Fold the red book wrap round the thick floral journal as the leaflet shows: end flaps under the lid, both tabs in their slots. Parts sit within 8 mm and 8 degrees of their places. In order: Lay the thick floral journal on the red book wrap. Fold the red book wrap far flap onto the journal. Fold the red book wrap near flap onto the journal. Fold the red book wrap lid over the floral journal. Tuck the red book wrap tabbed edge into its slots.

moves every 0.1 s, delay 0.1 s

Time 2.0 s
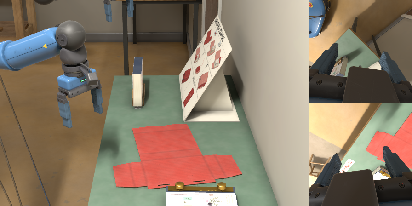C525 R449656551507600500570495571094e377620587 L463643757503600499581498559094e395606717

hold
R501500502 L500500498500504500500
R502500506501502499497 L502500494500510500497
R505500510502504499500 L504500489499518499500
R507500514502505498493 L505500484498527499500
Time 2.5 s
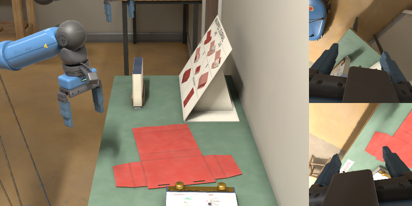C525 R450656553508600501572494569094e377620588 L464643755503600499587498550091e395606717

R508500518503505498500 L506500480498534498497
R509500521504506498500 L507501477498538498494
R510501522504507498500 L507502476498540497500
R510502522504508498494 L508502476498540497497
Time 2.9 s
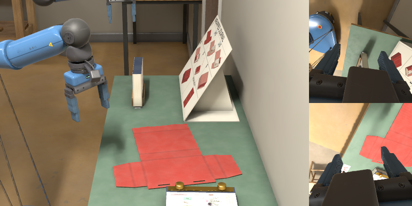C525 R455656563511599505578488561087e376620588 L467644744504600493599495491085e395607714

R510502522505508498500 L508502477499540496500
R510502522505508498497 L507503477498540496497
R510503522505508498500 L507504476498540496500
R510503522506508499496 L507504476498540495497
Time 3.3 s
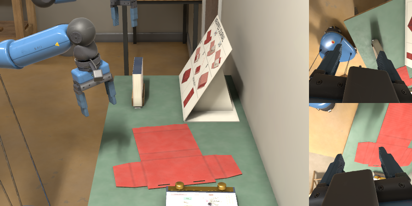C525 R459657571515598509584483551078e376620588 L470645735504599489580490441079e396607711

R510504521506509499500 L507505476498540494500
R510504521506509499496 L507505476498539494497
R509505521507509500500 L508506476498540494500
R509505521507509500496 L508506476498540493497
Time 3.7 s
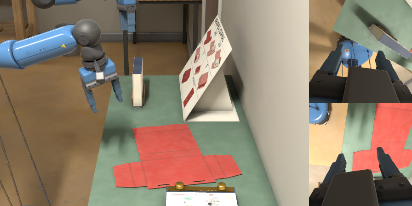C525 R463659581518597516590478537070e377620588 L473648725504598483531483406073e396607708

R510506521507510500500 L507506476498539493500
R510507521507510500500 L507507476498539492500
R509508521508510501500 L507508476497540492500
R509508521508511502500 L507508476497539491500
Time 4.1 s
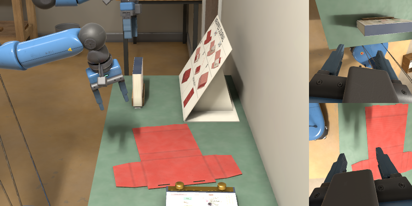C525 R468663591520595525595475518066e378620587 L476651713503597476462479410070e399607705

R508509520508511502500 L508509476498539490500
R508510520509511502497 L508509476498539490500
R508511519509512503497 L507509476497539490500
R508512518509512504500 L507510476497539489500
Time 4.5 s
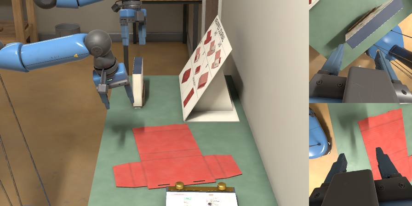C525 R472668600521592533598478498066e380620587 L480656702502596471415486449070e401606702

R507512517509511504500 L506510477497536490500
R506511514508510503500 L506509480497531491500
R504508510506507503500 L505507485498524493500
R502505507504505502500 L503505491499516495500
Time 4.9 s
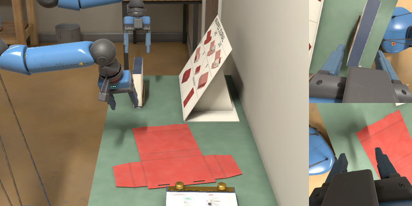C525 R475672606522589540597484482063e382620587 L482659693500594467401496490070e403605700

R501503504502503501500 L501502495499508497500
L500500498499503498500
hold
L499500500
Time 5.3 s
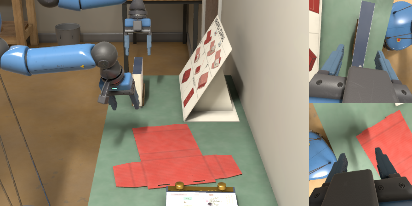C525 R475673608522588542597486478063e382620587 L483660692500594466400500502070e404604700

hold
L500505497497500501500
L500514492492499501500
L499524488489499500500
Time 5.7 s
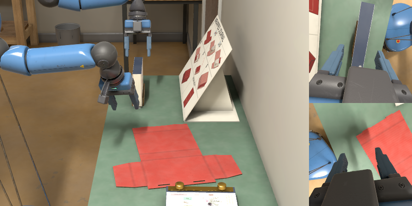C525 R475673608522588542597486478063e382620587 L483662690499593462400500502070e404604700

L499530487489500499460
L500529488492500500460
L500525490497500500460
L500516494
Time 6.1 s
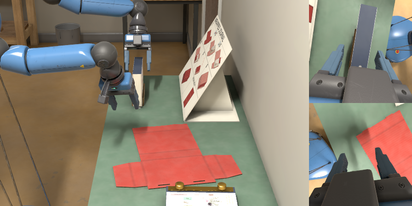C525 R475673608522588542597486478063e382620587 L483675685499587450400500501070e407602701

L500506498
L499500500500499500460
L499499500500499500460
L499499500500500500500
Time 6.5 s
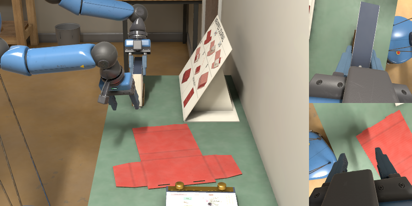C525 R475673608522588542597486478063e382620587 L482678684500587450400500501036e408601701

hold
hold
hold
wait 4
L500484500
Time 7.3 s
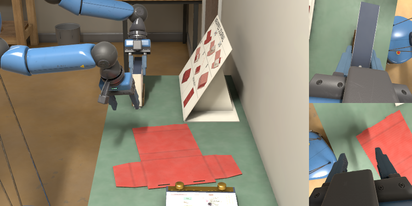C525 R475673608522588542597486478063e382620587 L482678684500587450400500501036e408601701

L500470500
L499462500498498501500
L498462500496496501500
L499473500493493503500
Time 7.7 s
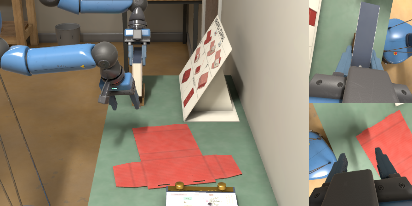C525 R475673608522588542597486479063e382620587 L482666684500586449400499499036e405604701

L499486500489491505500
L499493500488489505500
L499494500489489504500
L498494500489489505500
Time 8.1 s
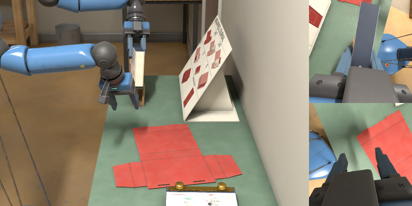C525 R475673608522588542597486479063e382620587 L482660684503576435402490483036e402605704

L498493500489490505500
L498494500491492503500
L499496501494494502500
hold
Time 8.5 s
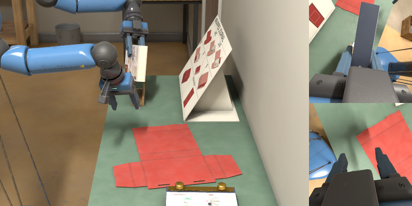C525 R475673608522588542597486479063e382620587 L481658684508567427405482473036e401605705

L499498500499499501500
hold
L499498499499500500500
hold
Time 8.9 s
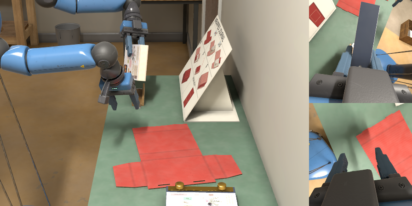C525 R475673608522588542597486478063e382620587 L481658684508566426406480472036e400606706

hold
B500497501
B499491504
R500500499 B499484507
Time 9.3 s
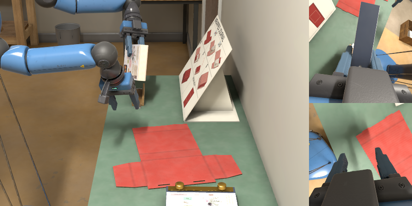C525 R475673607522588542597486479063e382620587 L481658684509566425406480472036e400606705

L500498498 B499478510
B499472512
B498466515
B498462517
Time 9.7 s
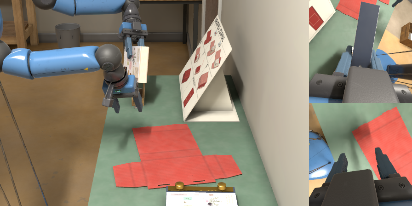C525 R478673601521588542597486482063e386620579 L482658678511566426407480469036e400606698

B498458520
B498453521
B498449523
B498447524
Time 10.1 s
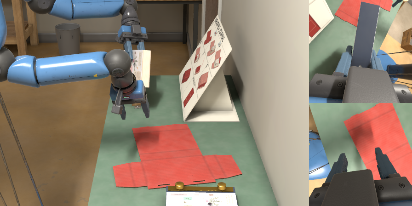C525 R484673590518588543598486488063e393620563 L483658667516566427409480463036e400606683

B498445525
B497442526
B497441526
B498442526
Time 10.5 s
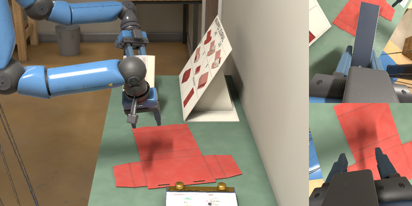C525 R493673576514588545599486496063e403620542 L485658653521566428413480456036e401606663

B498442526
B498443526
B498445525
B498448524
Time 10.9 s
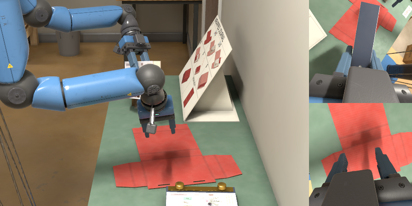C525 R504673562510588546599486505063e419620518 L489658637528566430417480448036e405606637

B497451523
B497454521
B498458518
B499463516
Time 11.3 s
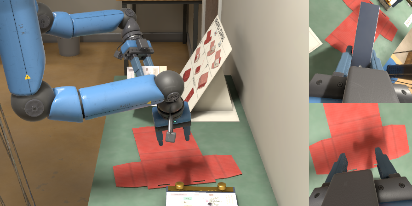C525 R512673552507588547598486511063e431620502 L493658626532566432420480443036e409606620

B499469514
B498475512
B498480509
B499486506
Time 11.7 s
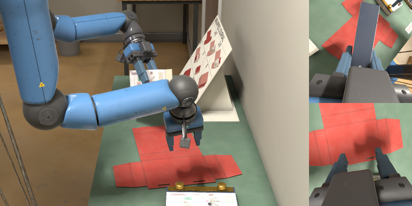C525 R518674546505588547598486515063e438620494 L496658620535566434423480440036e412606611

B500493504
hold
hold
hold
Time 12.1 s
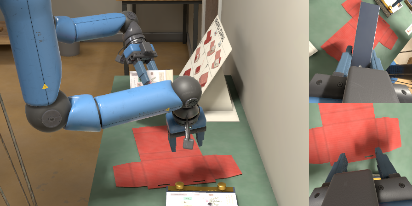C525 R518674546505588547598486516063e440620493 L496658619535566434423480439036e412606610

hold
hold
hold
R503506510500500502500
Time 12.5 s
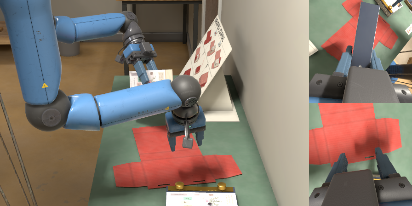C525 R518673546505588547598486516063e439620493 L496658619535566434423480439036e412606610

R506513524499500505500
R509518533499500506500
R510520537499500507500
R510521539499500508500
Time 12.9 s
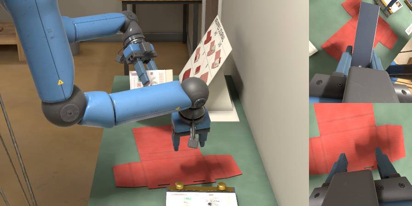C525 R522681559497589546599495516063e452619499 L496658619535566434423480439036e412606610

R510521538499500507500
R510520537499500507500
R510520536499500507500
R507521528499500505500
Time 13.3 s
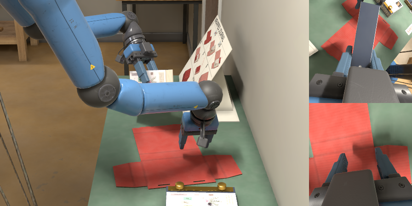C525 R526690574488589545599506516063e465614508 L496658619535566434423480439036e412606610

R504522518499500503500
R500518508
R497511501
R489505497500501500500
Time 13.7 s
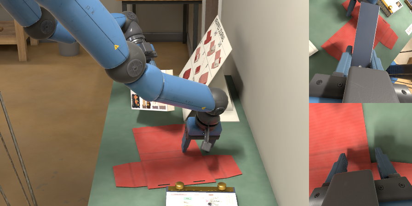C525 R528699582484589543598510516063e480603520 L496658619535566434423480439036e412606610

R481500496
R476500495
R475500495
R476500495
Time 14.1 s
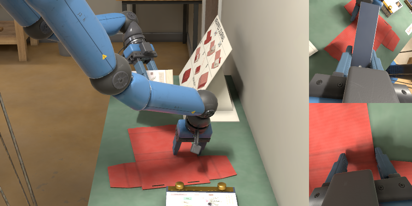C525 R519699580484589544598510515063e469611514 L496658619535566434423480439036e412606610

R478500496
R488498498
R500495499 L500499499
R510486496500500499500 L501501490497496502500
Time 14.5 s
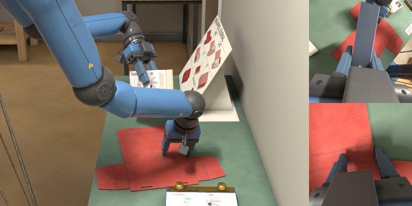C525 R513698579484589544598510515063e463614511 L496658619535566434423480439036e412606610

R516479490501499497500 L502503479495492504500
R523481480501499494500 L502506470493489506500
R529486470501500493500 L503506465492487507500
R530491465502500493500 L503507463492487508500
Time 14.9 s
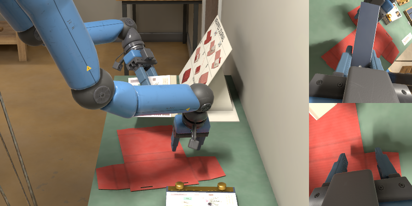C525 R524690571491589544599502516063e462615507 L497661607540563434436468430036e408610602

R531493465502500492500 L503507464492487508500
R531494467501500492500 L504508465491487507500
R529494469501500492500 L504508465491486507500
R523495474501501494500 L503508465491486508500
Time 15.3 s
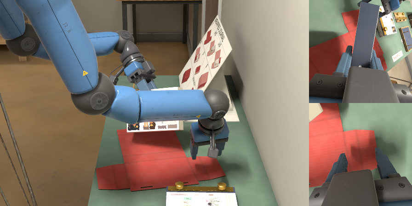C525 R535688557500589546598492516063e463615503 L499665593546561435454454424036e403614596

R516496481500501496500 L503507465491487507500
R509497490500500497500 L503507465492487507500
R503499496 L503508465492487508500
L503508465491487508500
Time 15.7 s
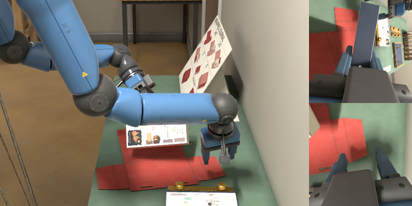C525 R542687550505588547598486516063e464615500 L500669577552559438477440423036e397617588

L504508466491487507500
L503508466492487507500
L503507467492487507500
L502506473493490506500
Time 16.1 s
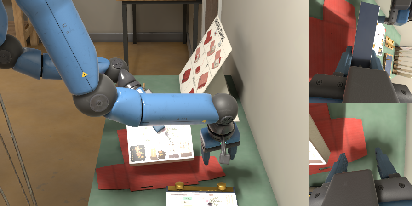C525 R542687550505588547598486515063e464615500 L502673562557558442500430429036e393618583

L502504481495493504500
L501501490497496502500
L500499497
hold
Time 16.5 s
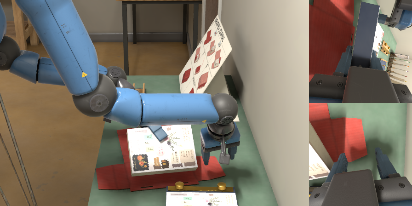C525 R542687550505588547598486515063e464615500 L503676554559558445511426434036e391619581

hold
hold
hold
R499498500
hold
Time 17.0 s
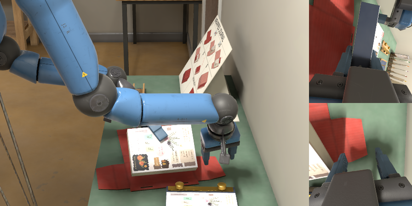C525 R542687550505588547598486515063e464615500 L503676555559558444511426434036e391619581

hold
hold
L499509501495500499500
L499520502490500498500
L499521503491499498500
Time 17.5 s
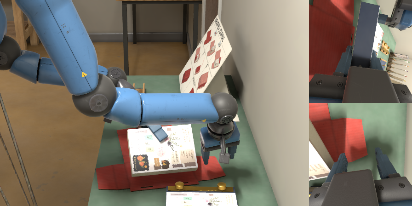C525 R541687550505588547598486515063e464615500 L503677555560556443510424436036e392618581

L500516503495499499512
L500508501
hold
hold
